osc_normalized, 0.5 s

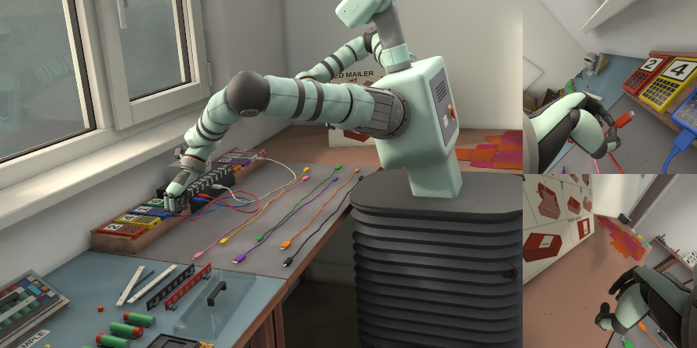R 377 -361 101, 4 -17 -98, -98 -18 0, 9, tips 15 24 90, 14 55 91, 6 36 62. L 547 412 70, 12 -2 -99, -10 -100 1, 0, tips 13 -30 91, 16 -41 92, 5 -37 58. Base. Camera -239 1489 573, 43 -85 -30, -90 -42 -8

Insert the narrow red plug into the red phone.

[0.000, 0.002, 0.001, 0.000, 0.000, 0.000, 0.77, 0.000, 0.000, 0.000, 0.000, 0.000, 0.000, 0.000, 0.000, 0.000, 0.095, 0.388, -0.185, -0.004, 0.013, 0.260, 1.00, 0.001, -0.018, -0.014, 0.001, 0.012, -0.010, 0.001, 0.000, -0.008, 0.000, 0.000, 0.000]
